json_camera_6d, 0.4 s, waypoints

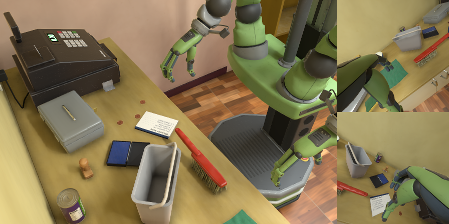R 45 -123 1039, -8 76 64, -89 24 -40, 67, tips 15 -3 145, 23 79 144, 6 79 144. L 337 152 807, 2 72 69, 91 -30 28, 118, tips 15 27 141, 23 -110 144, 6 -110 144. Camera 868, -2 -72 -69
{"right": {"position": [0.045, -0.123, 1.039], "rotation": [0.454, 0.605, -0.654, -0.887, 0.237, -0.396], "gripper": 0.067, "thumb": [0.015, -0.003, 0.145], "index": [0.023, 0.079, 0.144], "middle": [0.006, 0.079, 0.144]}, "left": {"position": [0.337, 0.152, 0.807], "rotation": [-0.410, -0.625, 0.664, 0.912, -0.300, 0.280], "gripper": 0.118, "thumb": [0.015, 0.027, 0.141], "index": [0.023, -0.110, 0.144], "middle": [0.006, -0.110, 0.144]}}

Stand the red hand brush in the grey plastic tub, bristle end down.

{"right": {"position": [0.053, -0.040, 1.016], "rotation": [0.491, 0.592, -0.639, -0.854, 0.182, -0.487], "gripper": 0.059, "thumb": [0.015, 0.002, 0.145], "index": [0.023, 0.076, 0.144], "middle": [0.006, 0.076, 0.144]}, "left": {"position": [0.337, 0.152, 0.807], "rotation": [-0.410, -0.625, 0.665, 0.912, -0.299, 0.281], "gripper": 0.118, "thumb": [0.015, 0.027, 0.141], "index": [0.023, -0.110, 0.144], "middle": [0.006, -0.110, 0.144]}}
